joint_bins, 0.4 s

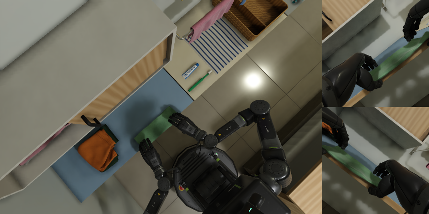R joints 55 42 -80 127 -24 -69 82, 499 -66 22, 63 16 -76, 74 18 65, 44, tips 15 17 125, 21 76 125, 4 77 126, -13 77 121, -27 79 109. L joints 38 46 -60 129 -23 -60 72, 502 112 21, 64 -13 -76, -74 17 -65, 44, tips 15 -17 124, 21 -77 125, 4 -77 125, -13 -77 122, -27 -79 110. Torso joints 186. Base. Camera 507 26 1179, 9 -8 -99, -67 -74 0

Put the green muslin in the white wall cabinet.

126 126 123 118 119 134 136 119 128 128 128 128 128 128 128 128 128 128 128 128 128 128 128 123 126 127 118 118 137 135 120 128 128 128 128 128 128 128 128 128 128 128 128 128 128 128 128 128 128 128
